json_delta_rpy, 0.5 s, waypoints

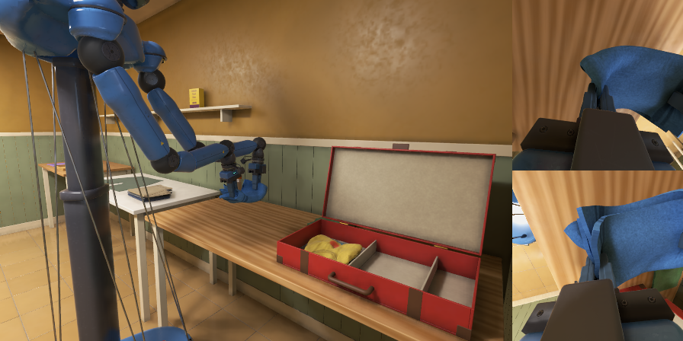R 431 210 999, 13 16 -98, 64 74 20, 10. L 545 339 1002, -7 -13 -99, -66 -74 14, 9. Base. Camera 461 -1030 1308, 6 99 -16, 100 -6 0

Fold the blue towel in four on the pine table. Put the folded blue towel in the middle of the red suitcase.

{"right": {"position": {"x": 0.1, "y": -0.7, "z": 0.2}, "rotation": {"roll": -0.1, "pitch": 0.2, "yaw": -0.1}, "grip": 0.06}, "left": {"position": {"x": 0.5, "y": -0.3, "z": 0.2}, "rotation": {"roll": 0.2, "pitch": -0.2, "yaw": -0.1}, "grip": 0.06}, "base": {"forward": 78.2, "left": -69.1, "turn_left": -0.5}}
